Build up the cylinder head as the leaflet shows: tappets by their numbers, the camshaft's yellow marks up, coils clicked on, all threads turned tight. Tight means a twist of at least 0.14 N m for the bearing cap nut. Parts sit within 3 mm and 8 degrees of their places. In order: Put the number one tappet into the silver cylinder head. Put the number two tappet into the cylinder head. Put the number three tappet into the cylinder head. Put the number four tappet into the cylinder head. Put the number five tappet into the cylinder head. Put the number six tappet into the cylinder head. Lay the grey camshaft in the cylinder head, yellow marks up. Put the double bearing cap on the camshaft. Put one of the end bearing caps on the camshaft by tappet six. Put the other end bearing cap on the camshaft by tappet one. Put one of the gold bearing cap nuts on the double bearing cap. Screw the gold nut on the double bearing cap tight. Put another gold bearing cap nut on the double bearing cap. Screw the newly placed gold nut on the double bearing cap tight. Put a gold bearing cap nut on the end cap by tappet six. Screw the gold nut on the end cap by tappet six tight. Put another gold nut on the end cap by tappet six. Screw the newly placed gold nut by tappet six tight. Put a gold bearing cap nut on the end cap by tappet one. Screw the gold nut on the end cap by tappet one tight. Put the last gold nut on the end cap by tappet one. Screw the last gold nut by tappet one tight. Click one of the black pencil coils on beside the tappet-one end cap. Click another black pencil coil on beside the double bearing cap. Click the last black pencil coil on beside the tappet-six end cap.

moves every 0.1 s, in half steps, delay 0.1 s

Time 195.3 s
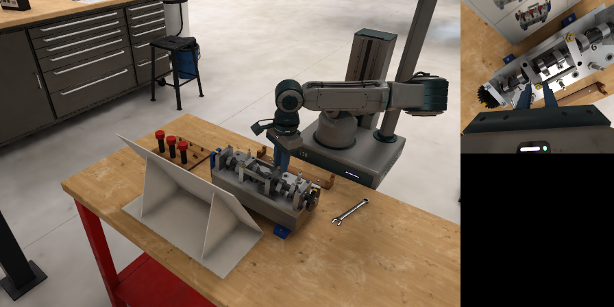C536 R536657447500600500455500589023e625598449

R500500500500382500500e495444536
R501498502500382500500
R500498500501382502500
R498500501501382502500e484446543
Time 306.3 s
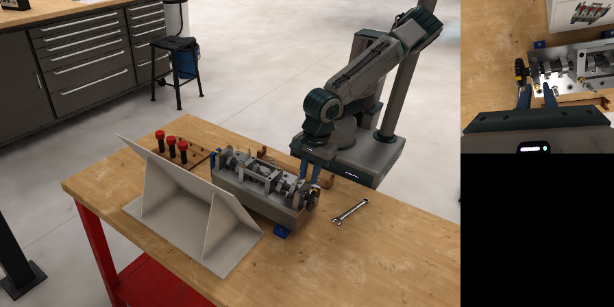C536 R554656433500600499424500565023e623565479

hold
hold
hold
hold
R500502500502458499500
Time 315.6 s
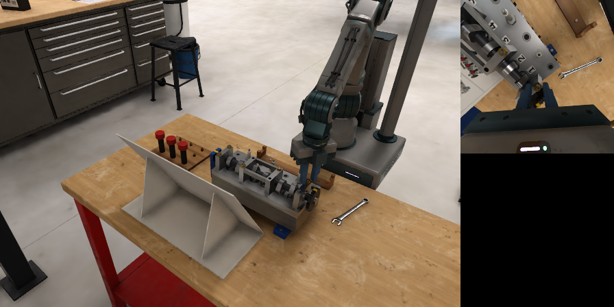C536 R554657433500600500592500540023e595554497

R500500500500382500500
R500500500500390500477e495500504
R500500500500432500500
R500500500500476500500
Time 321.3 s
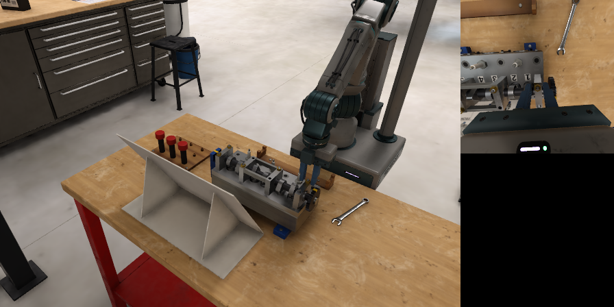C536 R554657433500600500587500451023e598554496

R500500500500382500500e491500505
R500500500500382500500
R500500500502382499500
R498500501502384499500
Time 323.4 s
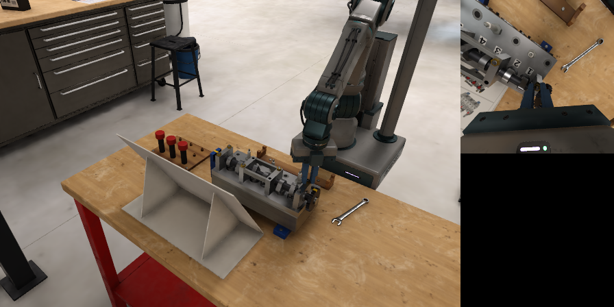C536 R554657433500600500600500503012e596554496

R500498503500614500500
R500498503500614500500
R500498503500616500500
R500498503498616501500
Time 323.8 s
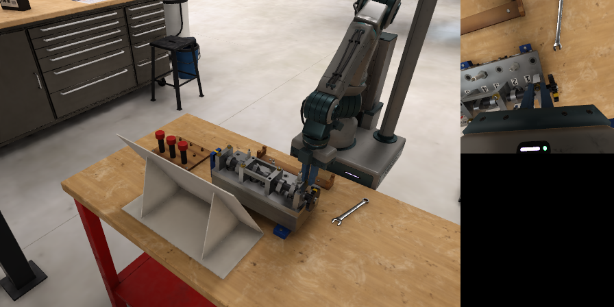C536 R554657433500600500568500427012e600555494

R500498503498616501500e525504489
R500498503500616500500
R500496503500614500500
R500496503500614500500
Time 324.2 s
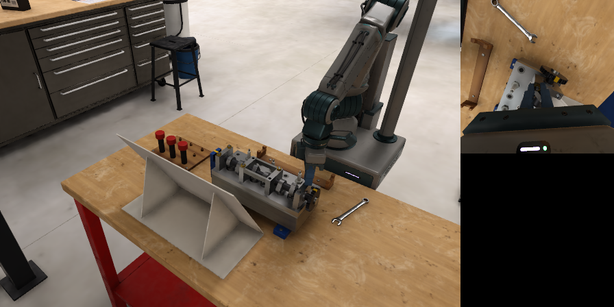C536 R554657433500600500479500402012e604556492

R500496503500614500500e532512482
R500496503498616501500
R500496503498616501500
R500496503500610500500
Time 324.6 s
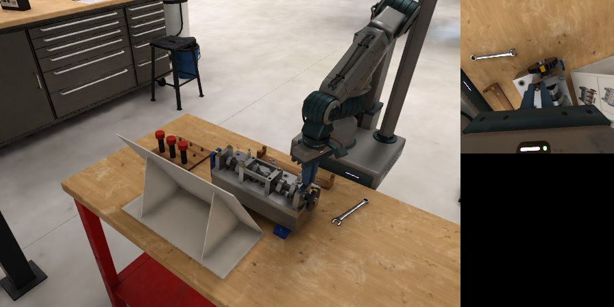C536 R554658433500600500413500451012e611559488

R500496503500584500500
R500496503500552500500
R500496500500526500500
R500496500
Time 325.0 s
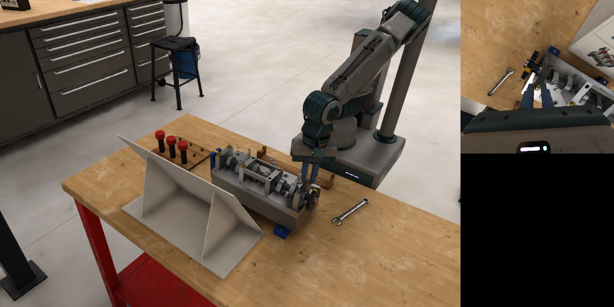C536 R554658433500600500400500508014e616561484

hold
R500496500498502501500
hold
hold
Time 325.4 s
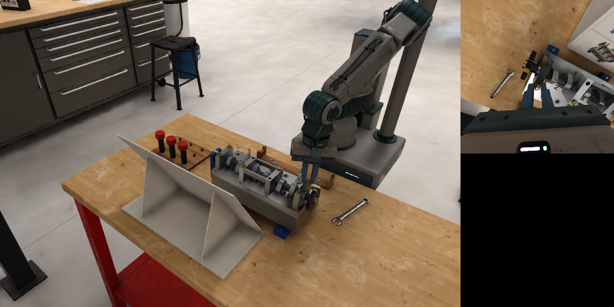C536 R554658433500600500401500512014e616562484

R500496500500502500510
hold
R501498502500500500500
hold
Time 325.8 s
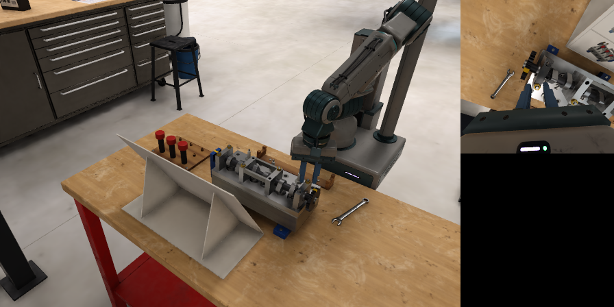C536 R554657433500600500401500513024e617561484

R498500501
hold
R500500500
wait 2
R497470503
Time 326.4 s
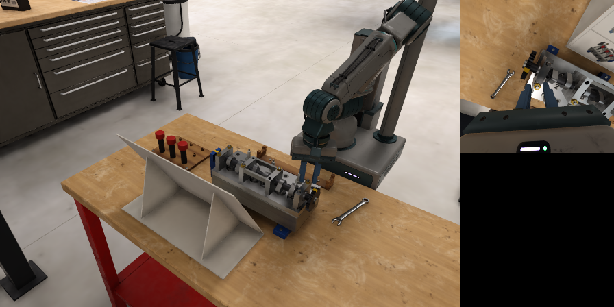C536 R554657433500600500401500513024e617561484

R491438508500496500500
R473424524501488502500e486478536
R453428541503482500500e476478537
R434450555503474500500
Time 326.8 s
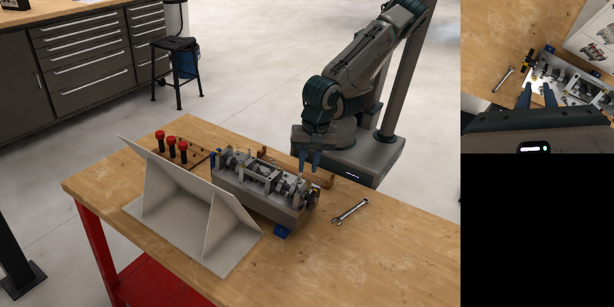C536 R552646435499600500400499508024e615558489

R420478567504468502500
R417500572506466500500
R417510572506466500500
R416512574504466502500
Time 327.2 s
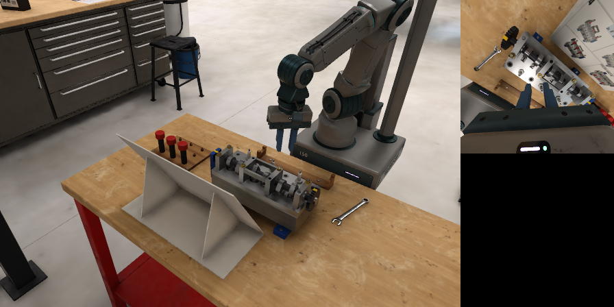C536 R536640449499600502401499486024e606555495

R416512574505466503500
R414512572505466503500
R416512571504466502500
R414512572504466502500
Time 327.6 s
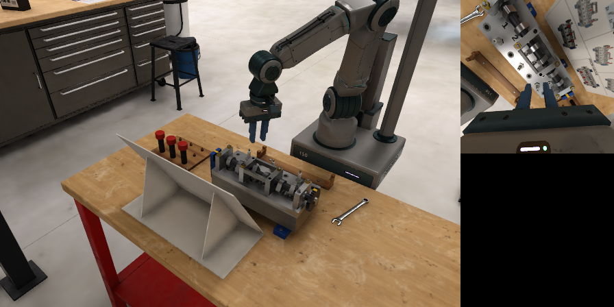C536 R517643465496600505408498461024e596555494

R414512572504466502500
R416514571505464503500e444516485
R416514571504464505500e443516489
R414512572503466503500e438516496
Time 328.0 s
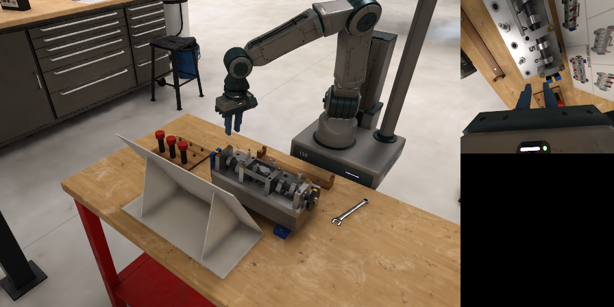C536 R499646481494600507421499438024e584558492

R414512572503466503500e435518504
R413512571502466506500e434520510
R415512569502466506500e432520514
R416512571501466504500e431522518
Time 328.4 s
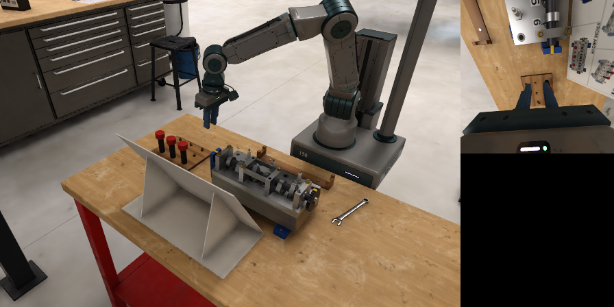C536 R480648496489599506440499420024e570562492

R416512571501466504500
R415512569502466506500
R415512569502464506500
R415520569504466505500
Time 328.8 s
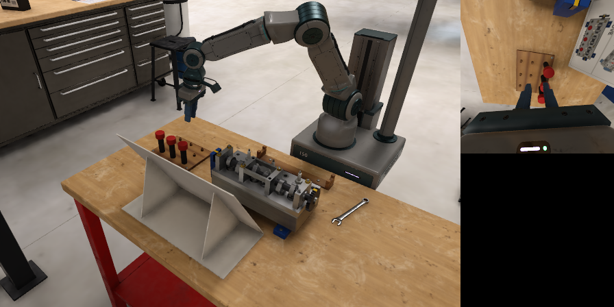C536 R461651512485599504462498408024e554568497

R418530567501468504500
R427550559501470504500
R438568551501474504500
R454584535503480503500
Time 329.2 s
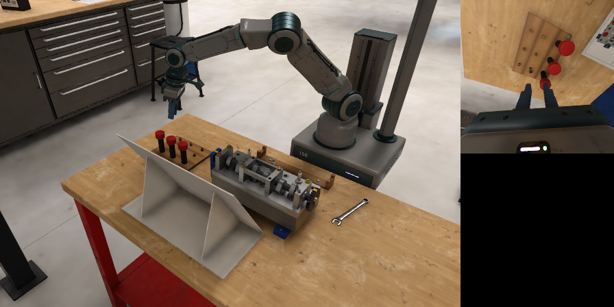C536 R444658526481598501486499401024e537577506

R470592524501488502500
R485586510500494503500e467538502
R494572502
R499550498
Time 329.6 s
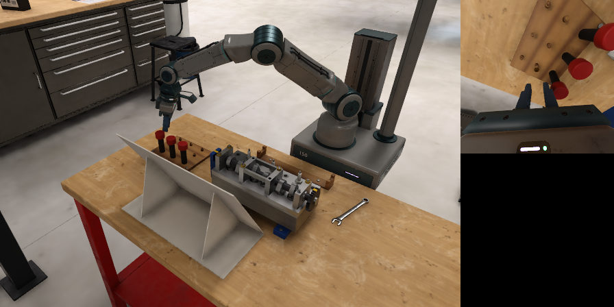C536 R436677533480598500496499400024e527587510

R502532499
R503514500
hold
R500500500
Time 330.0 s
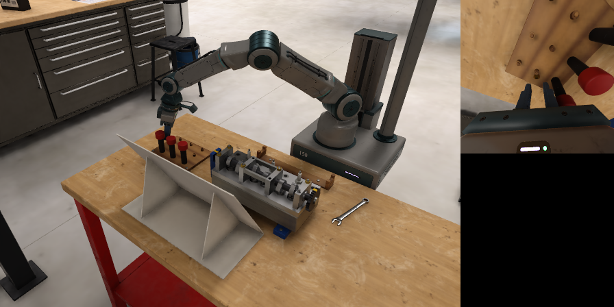C536 R436685532479598500496499400024e525590510

hold
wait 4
R500518500
R500536500498498501500
R500538500
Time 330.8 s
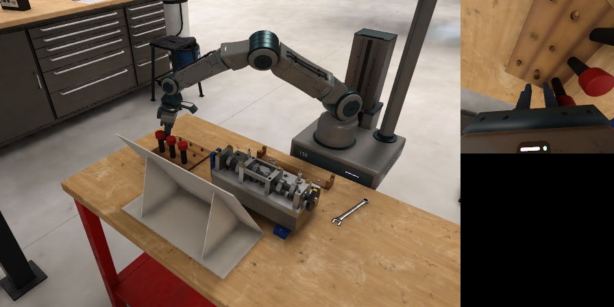C536 R436686532479598500496499400024e524590510

R500526500
R500514500
hold
hold
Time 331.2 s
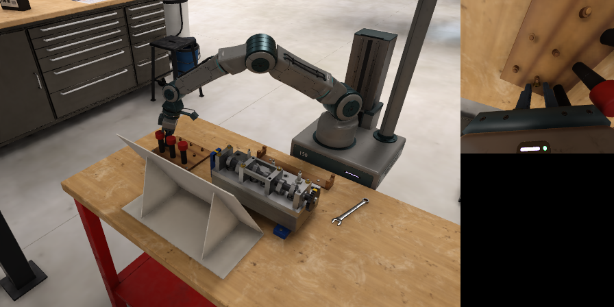C536 R436692532479598499497499400024e523593510

R500498500500500500476
hold
hold
hold
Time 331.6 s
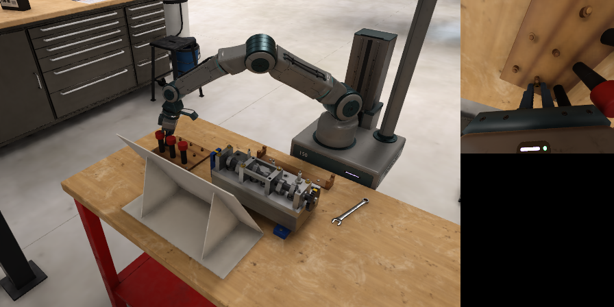C536 R436692532479598499497499400014e523593510

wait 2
R500476500
R502448499
R508420493500496500500
R512406487498490501500
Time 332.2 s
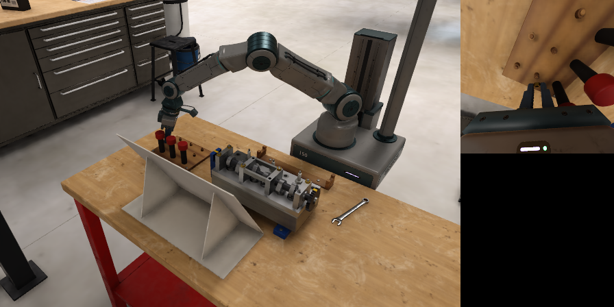C536 R436687532479598499497499400014e524590510

R523402472497480503500
R537410457495470504500
R552426444495458507500
R561440433494448508500e569438509
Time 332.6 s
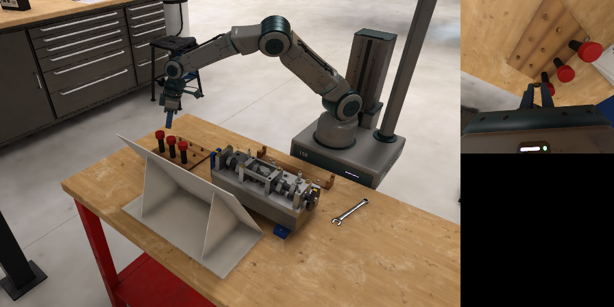C536 R441667526477597494512497401014e535578511

R568456422492442507500
R571470417492440507500
R575476419492438507500
R576478417491438508500
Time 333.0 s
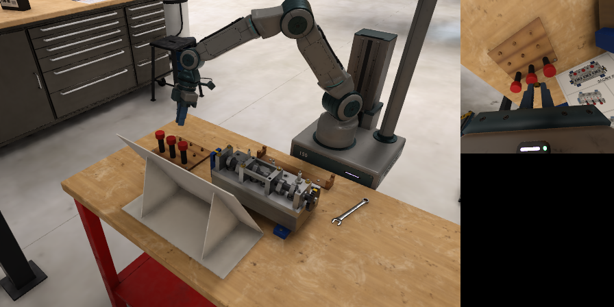C536 R453657512476595482547495412014e550565514

R576478417491438508500
R576478417492438509500
R578478419492438509500
R578478419491436508500
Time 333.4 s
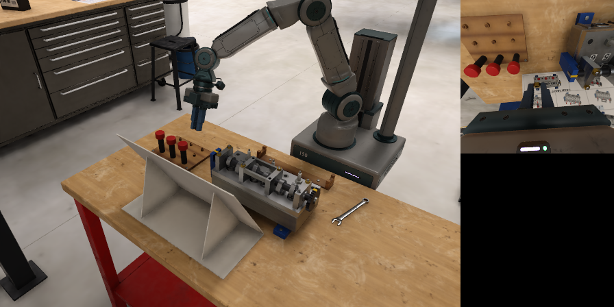C536 R472651492482592464585496448014e561558518

R578478419491436508500
R579478420491438505500
R582478420492438499500
R582476420490438495500
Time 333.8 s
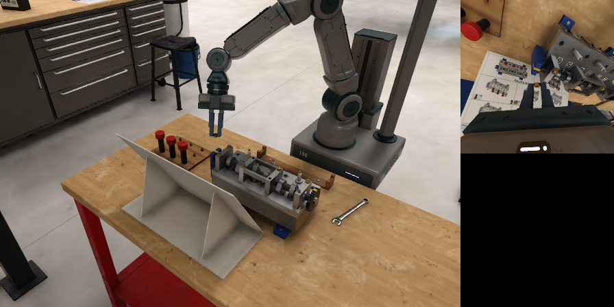C536 R490647474497589454600500493014e568555519

R583478422489438491500
R584478423489438491500
R583478425491438492500
R581478426491438492500
